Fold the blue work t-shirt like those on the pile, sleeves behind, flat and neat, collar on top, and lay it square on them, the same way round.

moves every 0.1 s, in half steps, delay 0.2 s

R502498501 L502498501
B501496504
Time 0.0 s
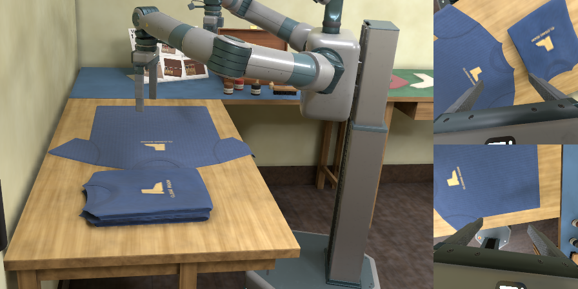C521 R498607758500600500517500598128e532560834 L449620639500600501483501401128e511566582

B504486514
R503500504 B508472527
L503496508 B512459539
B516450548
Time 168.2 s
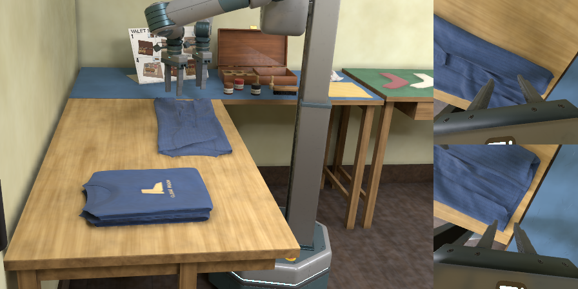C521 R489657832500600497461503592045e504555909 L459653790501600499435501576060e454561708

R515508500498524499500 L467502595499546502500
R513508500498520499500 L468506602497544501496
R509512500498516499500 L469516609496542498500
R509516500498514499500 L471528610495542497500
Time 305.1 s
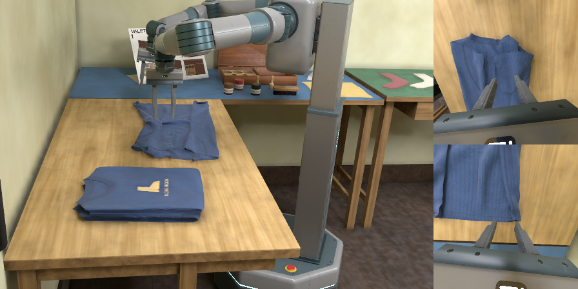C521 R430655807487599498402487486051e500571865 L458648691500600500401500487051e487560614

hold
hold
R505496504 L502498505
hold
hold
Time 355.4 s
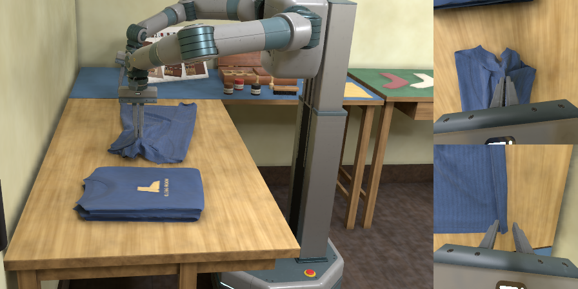C521 R406657793479598496402479499039e473569858 L438660670500600500401500489004e489563609

R536486466496518498500
R549484452496524498504
R563480436495530497500
R572478425495536497504
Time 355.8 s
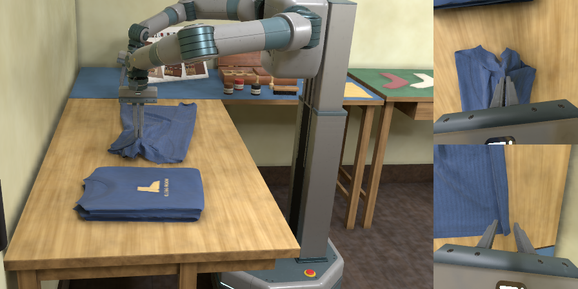C521 R409656790480598497402480506049e473569858 L438660670500600500401500489004e489563609

R576478418492540498500
R578480413493542497505e473504463
R578482413493544497500e468504454
R577484410493544497504e465504448
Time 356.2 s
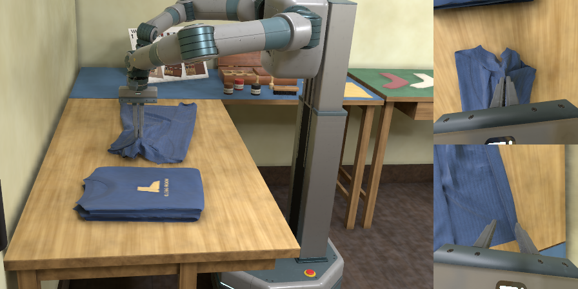C521 R420653778480598497405481526058e471570855 L438659670500600500401500488004e489563609

R577486410491544496500
R575488409491544496505
R572490408491544496500
R571492405493544497503
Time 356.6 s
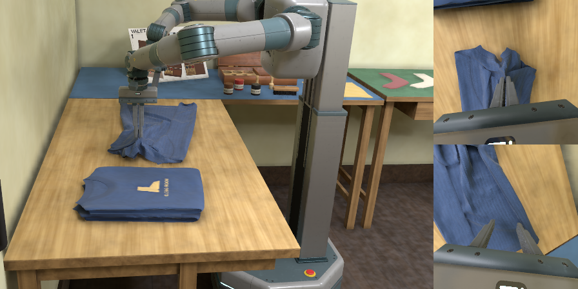C521 R432651764481598498414484549067e466570848 L438660670500600500401500488004e489563609

R567494403493544497500
R566496401493542497500
R564498400493540497500
R564500400493538497503e469526395
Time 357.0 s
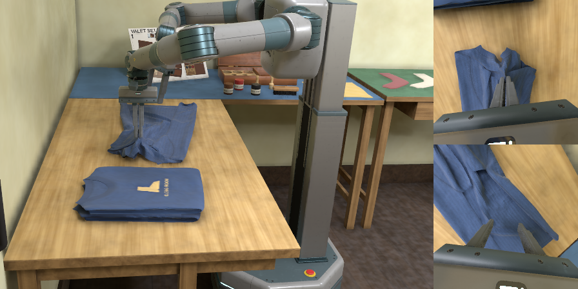C521 R443649749482598498428488569070e460574836 L438660670500600500401500488004e489563609

R562502399493536497500e473524397
R562502401495536497500
R561506398495534497500
R559506397494534499500
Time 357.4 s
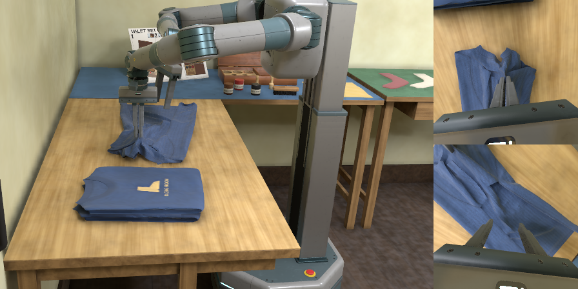C521 R453650732484599498444492583073e455578820 L438659670500600500401500488004e489563609

R556508398494532499500
R556510398494532499503
R554512397495534497500
R554514397495534497500e509530385
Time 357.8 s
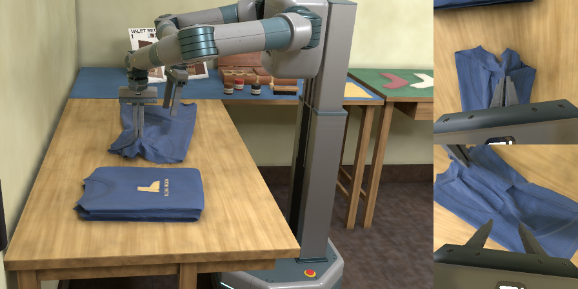C521 R462651716484599499461495592074e453583801 L438660670500600500401500488004e489563609

R553516397495536497500
R550520397492538498503
R545524399492540498500
R539530406492542498500
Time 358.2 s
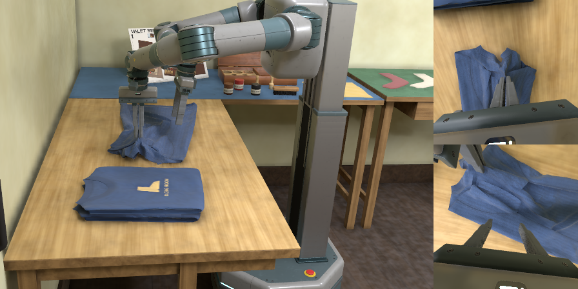C521 R470654699485599499480498598079e454588782 L438660670500600500401500488004e489563609

R528542416494538499500
R520556428494532499500
R508566444496522500500
R502570461e524538472
